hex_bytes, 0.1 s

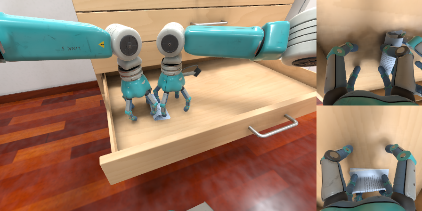R 46 308 380, 6 100 2, -47 4 -88, 94, tips 0 -52 123, 53 0 123, 0 54 123, -52 0 123. L -54 300 346, 12 99 7, 48 -12 87, 66, tips 0 39 122, 40 0 123, 0 -40 123, -40 0 123. Camera 607, 0 64 77, 100 0 0

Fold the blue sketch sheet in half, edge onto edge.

8008008008008008003BA8008008008008008008008008008008008008127E67EF8058117E9788800800800800800800800800800800800800
